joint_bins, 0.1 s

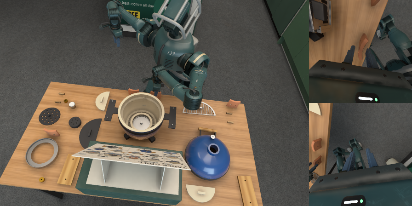R joints 151 79 -112 133 -55 110 -107, 256 -303 1001, 1 0 -100, -25 -97 0, 33. L joints 108 32 -103 140 -83 76 -123, 255 88 837, 0 -1 -100, -74 -67 0, 33. Torso joints 258. Base. Camera 851 605 1879, -42 -37 -83, -72 70 5

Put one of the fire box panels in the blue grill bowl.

128 128 128 128 128 128 128 77 127 128 129 128 128 129 128 76 128 128 128 128
